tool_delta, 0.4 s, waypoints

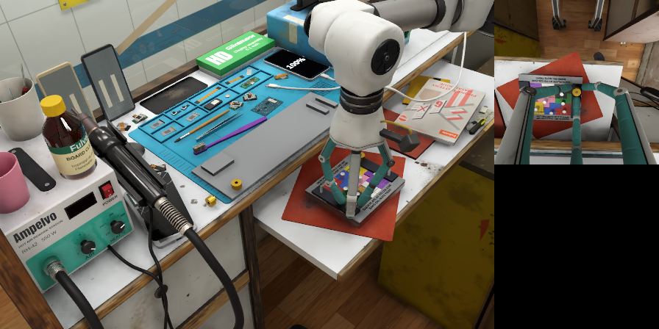R 130 590 566, 0 100 0, -96 0 -29, 24, tips 0 -18 199, 16 9 200, -16 9 199. Base. Camera 1339, -5 65 76, 100 8 0

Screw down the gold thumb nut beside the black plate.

R499500499501499546489t500505500i495497500m504498500 B500500500
